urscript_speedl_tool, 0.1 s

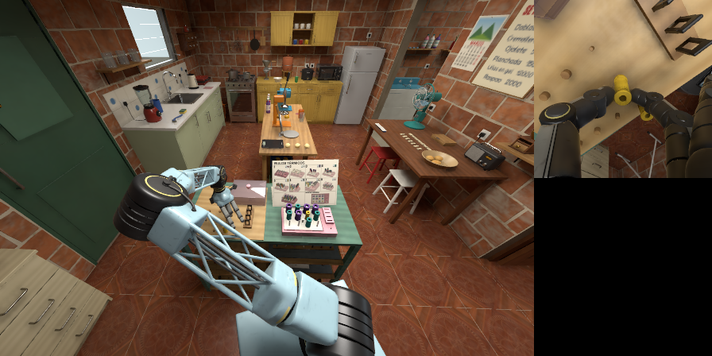R -232 814 644, 6 100 -6, 68 -8 -73, 18, tips 0 -22 175, 30 111 168, 0 19 177, -30 114 166. Base. Head -15 41. Camera 1766, 0 65 76, 100 0 0

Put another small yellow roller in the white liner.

speedl(in_tool([0.041, 0.067, -0.167, 0.00, 0.00, 0.00]), a=5)
rq_move(250)
set_thumb([0.000, 0.000, 0.000])
set_index([0.000, -0.010, 0.009])
set_middle([0.000, 0.000, 0.000])
set_ring([0.000, -0.025, 0.014])
set_base([0.000, 0.000, 0.00])
set_head([0.00, 0.00])
